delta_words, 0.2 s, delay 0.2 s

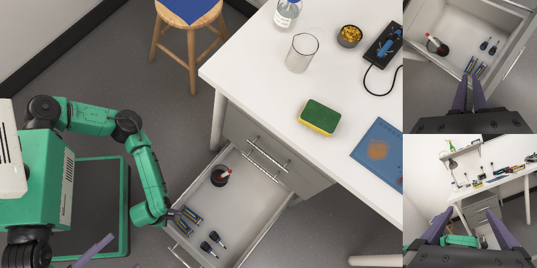R -165 775 16, 72 7 69, 60 43 -67, 80. L -85 1271 164, 38 92 11, -5 14 -99, 10. Camera 1586, 1 93 36, 100 -1 0

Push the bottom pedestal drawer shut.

R right 0 tipaway 0 L left 79 down 6 near 64 tipaway 3 cw 3 close 10
